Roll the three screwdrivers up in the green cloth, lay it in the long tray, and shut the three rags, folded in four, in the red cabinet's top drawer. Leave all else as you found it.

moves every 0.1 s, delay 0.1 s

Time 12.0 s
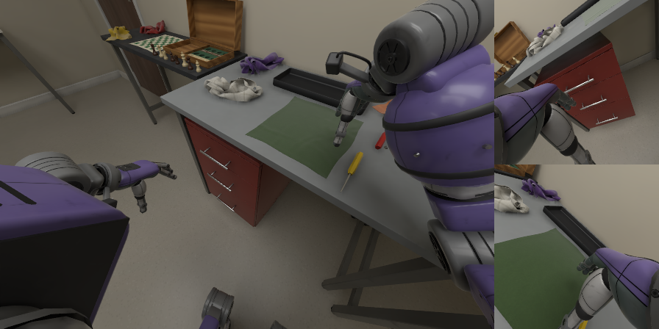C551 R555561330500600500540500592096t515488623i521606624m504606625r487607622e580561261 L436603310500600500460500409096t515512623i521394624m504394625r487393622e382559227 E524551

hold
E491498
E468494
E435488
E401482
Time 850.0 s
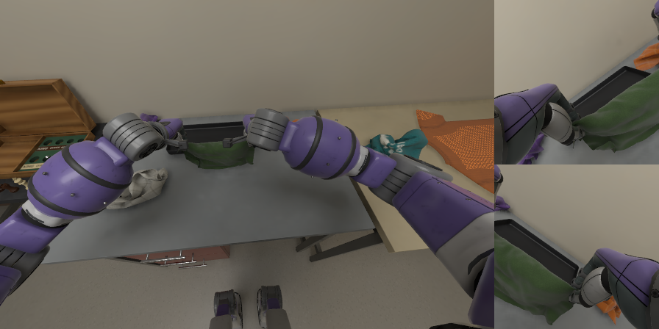C555 R502599343498598517489482598000t514538625i522549625m506548626r490543556e577571289 L449599339500599517505517402000t515462625i521449626m503453625r490457556e399575254 E495555

hold
hold
hold
hold
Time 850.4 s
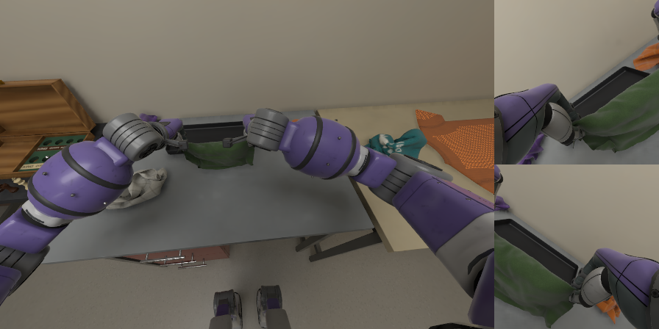C555 R502599344498598517489482598000t514538625i522549625m506548626r490543556e577571289 L448599339500599517505517402000t515462625i521449626m503453625r490457556e399575254 E495555

hold
hold
R497497506501500500500 L497497506502500500500
R494493513503499500500 L494493513503500500500
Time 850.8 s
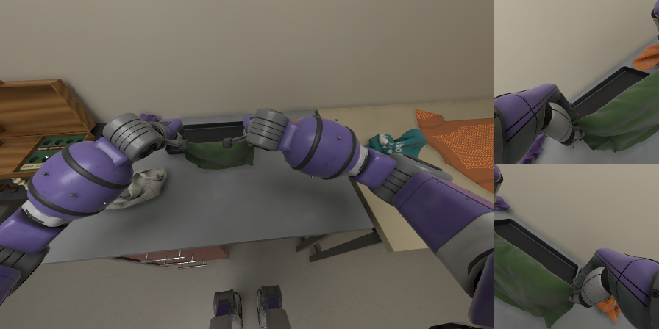C555 R502599344498598518489482598000t514538625i522549625m506548626r490543556e577571289 L448599340500598517505517402000t515462625i521449626m503453625r490457556e399575254 E495555

R491490520505498501500 L490490519504500500500
R490489524506498501500 L489489523506500500500
R489489526506498501500 L489489525507500501500
R489491526506499501500 L489491526506500501500
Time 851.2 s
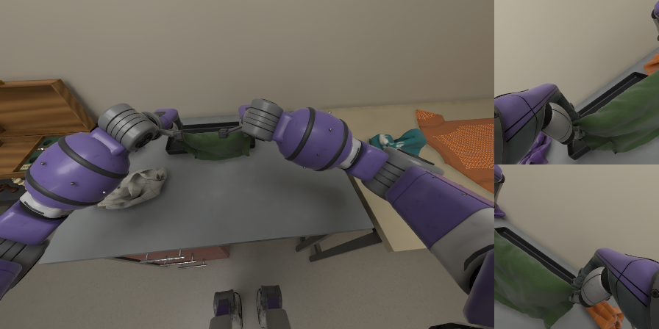C555 R498595353497597524487476596000t514538625i522549625m506548626r490543556e574569292 L444595348499597524505524403000t515462625i521449626m503453625r490457556e399574256 E495555

R491495526506499501500 L489495526506500500500
R491497527506498501500e490495507 L490498527506500500500
R491499528506498501500e490494507 L491499527506500501500
R491500530505499501500 L491499529506499501500
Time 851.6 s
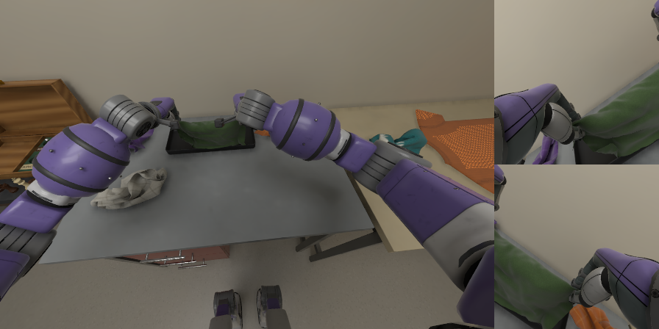C555 R494593365495595532485468593000t514538625i522549625m506548626r490543556e569568295 L440593360499595532504532405000t515462625i521449626m503453625r490457556e400574260 E495555

R491500530505499501500 L490501529505499500500
R491500531506499501500 L491501530505500500500i499515494
R492500530506499501500 L491500530506500500500
R493500530506499501500 L493500530506500500500
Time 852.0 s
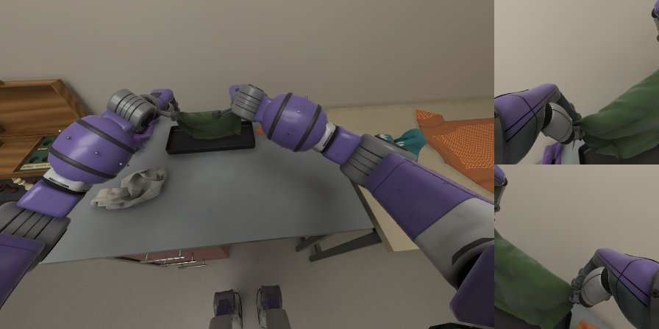C555 R490593378494592539484461591000t514538625i522549625m506548626r490543556e563566298 L436593373498592539505539408000t516462625i523449626m503453625r490457556e404573265 E495555

R494500528505499502500 L493500528506500500500
R495501526505499502500e487494505 L495500527506500501500e509495514
R497501524505499501500 L496500525505500501500e510495514
R498500523505500501500 L497500523504500500500e511496513
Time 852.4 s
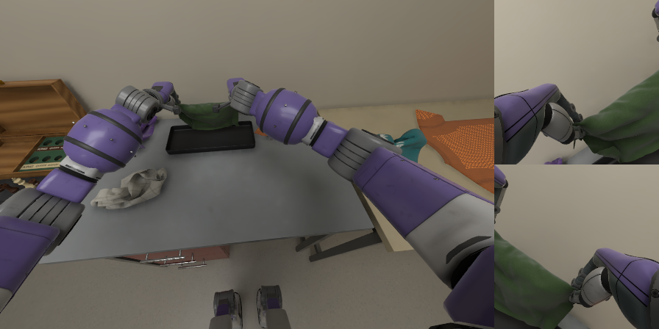C555 R487593390491589545483454587000t514538625i522549625m506548626r490543556e556564300 L434593385498589546504546411000t516462625i524450626m503454625r490457556e409572271 E495555

R498501522504500501500 L498501521504500500500
R498502521504500501500 L498502520504500500500
R498503520504500501500 L498503520504500500500
R499504518503500501500 L499503519504500500500
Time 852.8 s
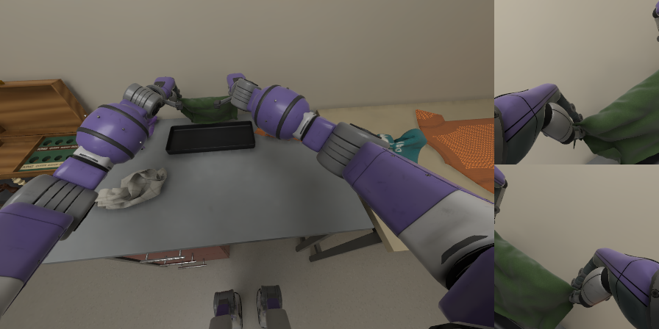C555 R486594399490586550484449585000t514538625i522549625m506548626r490543556e550562301 L433594395498586551504551414000t516462625i524450626m503454625r490457556e414570277 E495555

R499503517503500500500 L499503517504500501500
R499503516504500500500 L498503515503500501500
R499502513 L498503512503500500500
R499502509502500501500 L499503509
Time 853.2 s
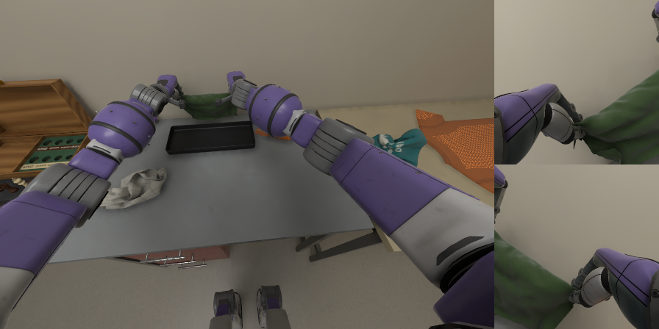C555 R486595407490584554484445582000t514538625i522549625m506548626r490543556e542560302 L432595402497584554504555416000t516462625i524450626m503454625r490457556e419568281 E495555

R500501504
hold
hold
R500500500
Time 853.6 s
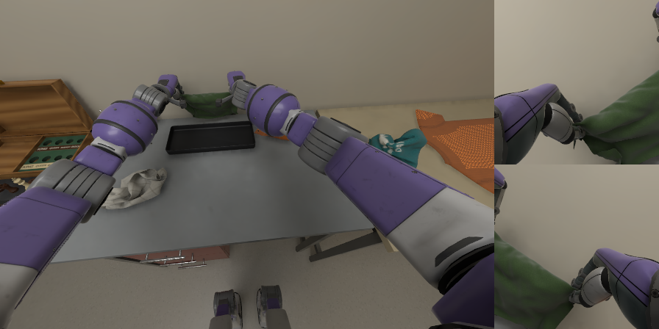C555 R486595408489583555484444581000t514538625i522549625m506548626r490543556e539559302 L432595404498583556504556417000t516462625i524450626m503454625r490457556e421568283 E495555

hold
hold
hold
hold
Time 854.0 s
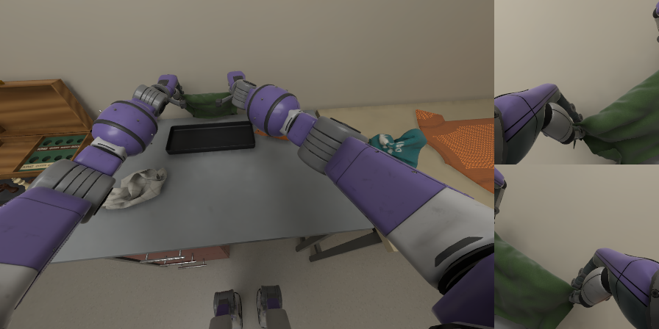C555 R486595408489583555484444582000t514538625i522549625m506548626r490543556e539559302 L432595404497583556504556417000t516462625i524450626m503454625r490457556e421568283 E495555

hold
hold
hold
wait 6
R500504500 L500504500
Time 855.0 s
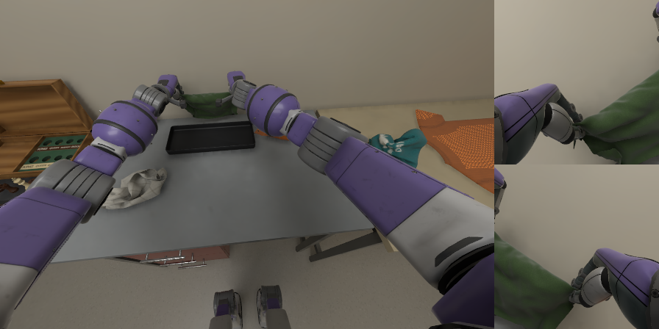C555 R486595408489583555484444582000t514538625i522549625m506548626r490543556e539559302 L432596404497583556504556417000t516462625i524450626m503454625r490457556e421568283 E495555

R500509500 L500508500
R500513499 L500512499499500500500
R500514498499500499500 L500514499
R500514497498500499500 L500515497499500500500
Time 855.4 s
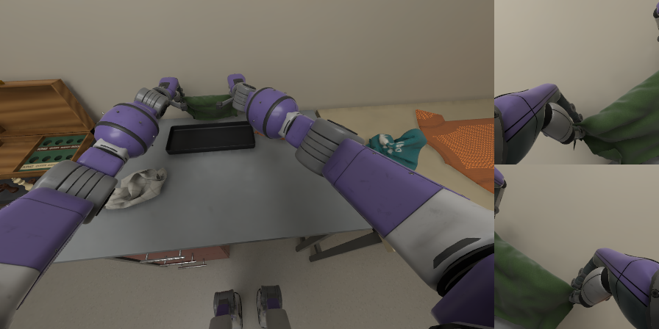C555 R486599408489583555484444582000t514538625i522549625m506548626r490543556e538560302 L432598404497583555504555417000t516462625i524450626m503454625r490457556e422568283 E495555

R500513496 L501513496498500500500
R501513493498500500500 L501512493
R501512490497500500500 L501512490497500500500
R502511488 L500512488
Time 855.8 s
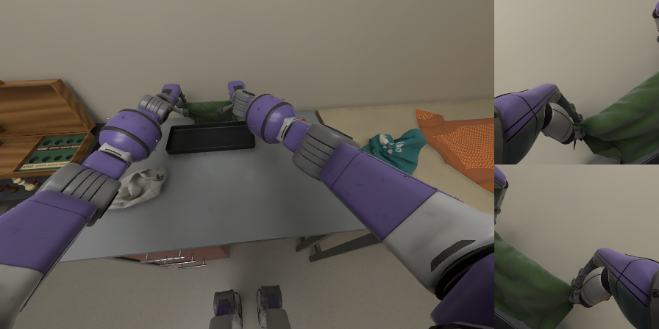C555 R486604406490585552484447583000t514538625i522549625m506548626r490543556e537562300 L432604402497585553504553416000t516462625i524450626m503454625r490457556e423570282 E495555

R501510488498500499500 L501510488498500500500
R501512489497500499500 L501511489497500500500
R500510490497500500500e507503499 L501509490497500500500
R501510490497500500500 L501511490497500500500
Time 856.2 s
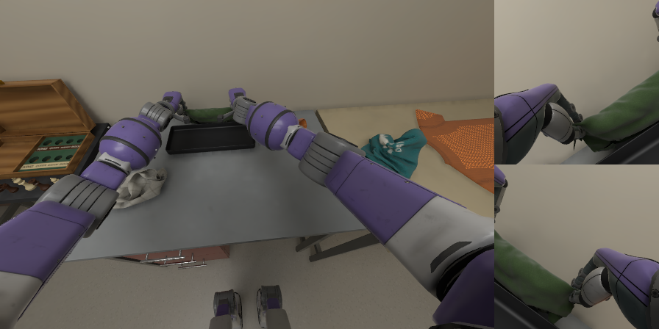C555 R486609401491587549483450585000t514538625i522549625m506548626r490543556e541566299 L433609397497586550504550414000t516462625i524450626m503454625r490457556e421574278 E495555

R502509490497500499500 L501509490497500499500
R501510490497500499500 L501509491497500499500
R500509491497500500500 L501509491497500500500
R501509493498500500500 L501510492
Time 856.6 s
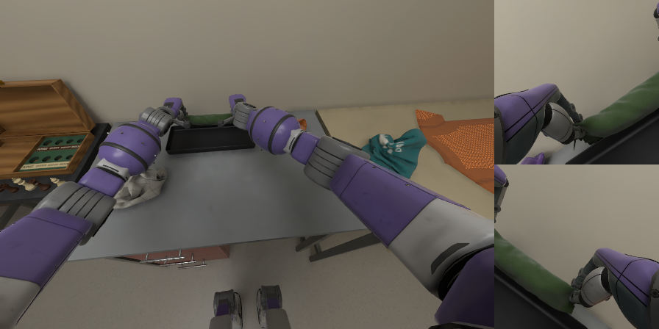C555 R486614397491589546483454587000t514538625i522549625m506548626r490543556e544568298 L433613392498589546505546412000t516462625i524450626m503454625r490457556e420576276 E495555

R501509493498500499500 L500510492498500500500
R501510493497500499500 L500509493497500500500
R500509494497500499500 L500509494497500500500
R500509494497500500500 L501510494497500499500
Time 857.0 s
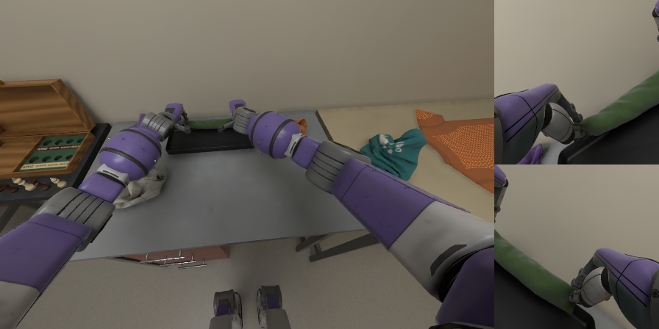C555 R487618394492590542483457589000t514538625i522549625m506548626r490543556e545570297 L433618389498590543505543410000t516462625i524450626m503454625r490457556e419577274 E495555

R500509495497500500500 L501510495497500499500
R501507496 L500507497498500500500
R500506497 L500505498
R500503499499500500500 L500502498499500500500
